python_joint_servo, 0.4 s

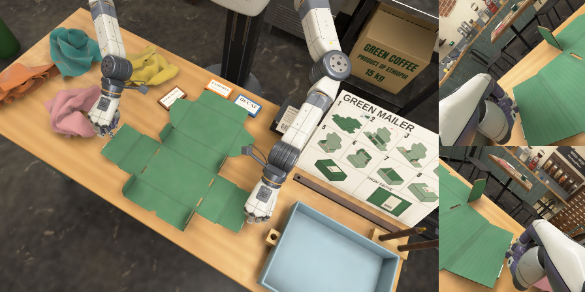R joints 81 27 -97 70 39 -42 66, 763 -123 32, 26 5 -96, 96 8 26, 0, tips 21 44 80, 17 48 125, 6 44 74, -10 40 66, -22 38 60. L joints 72 40 -74 49 67 -35 7, 790 401 31, 22 6 -97, -97 7 -21, 0, tips 21 -44 80, 17 -47 124, 6 -43 74, -10 -41 66, -22 -39 60. Torso joints 617. Base. Camera 1017 343 884, -41 -13 -90, -45 89 7
right.servo_j([1.410, 0.468, -1.687, 1.227, 0.685, -0.732, 1.154])
right.gripper.move(0.000)
right.move_thumb(0.021, 0.044, 0.080)
right.move_index(0.017, 0.048, 0.125)
right.move_middle(0.006, 0.044, 0.074)
right.move_ring(-0.010, 0.040, 0.066)
right.move_little(-0.022, 0.038, 0.060)
left.servo_j([1.250, 0.705, -1.285, 0.852, 1.163, -0.615, 0.130])
left.gripper.move(0.000)
left.move_thumb(0.021, -0.044, 0.080)
left.move_index(0.017, -0.047, 0.124)
left.move_middle(0.006, -0.043, 0.074)
left.move_ring(-0.010, -0.041, 0.066)
left.move_little(-0.022, -0.039, 0.060)
torso.move(0.617)
base.move(0.000, 0.000, 0.000)

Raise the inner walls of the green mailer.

right.servo_j([1.410, 0.464, -1.684, 1.227, 0.689, -0.725, 1.152])
right.move_index(0.017, 0.048, 0.124)
right.move_ring(-0.010, 0.040, 0.067)
left.servo_j([1.264, 0.702, -1.312, 0.850, 1.206, -0.609, 0.124])
left.move_middle(0.006, -0.043, 0.075)
